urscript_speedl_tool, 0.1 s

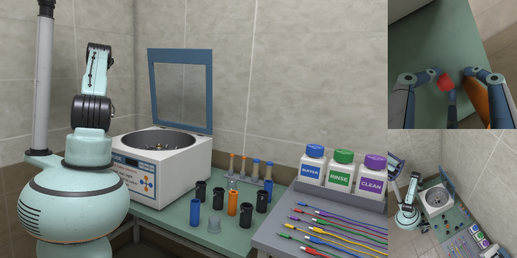R -505 557 1296, -11 98 -19, -99 -11 2, 52, tips 0 -34 147, 30 17 147, -30 17 146. Base. Camera 1296, 1 24 97, 100 -4 0

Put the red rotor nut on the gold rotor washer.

speedl(in_tool([0.004, 0.006, 0.010, 0.24, -0.43, 0.04]), a=5)
rq_move(161)
set_thumb([0.000, 0.000, 0.000])
set_index([0.000, 0.000, 0.000])
set_middle([0.000, 0.000, 0.000])
set_base([0.000, 0.000, 0.00])
